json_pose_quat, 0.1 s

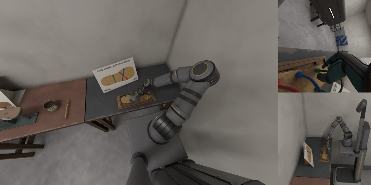R 347 112 59, 38 22 -90, -51 86 0, 10, tips 13 24 104, 13 55 105, 5 37 63. Base. Camera 5 142 742, 49 -12 -86, -24 -97 0
{"arm": {"position": [0.347, 0.112, 0.059], "rotation": [0.217, -0.257, 0.940, 0.060], "gripper": 0.010, "thumb": [0.013, 0.024, 0.104], "index": [0.013, 0.055, 0.105], "middle": [0.005, 0.037, 0.063]}, "base": [0.000, 0.000, 0.000]}

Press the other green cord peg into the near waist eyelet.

{"arm": {"position": [0.347, 0.112, 0.058], "gripper": 0.004, "thumb": [0.013, 0.028, 0.104], "index": [0.013, 0.050, 0.105]}}
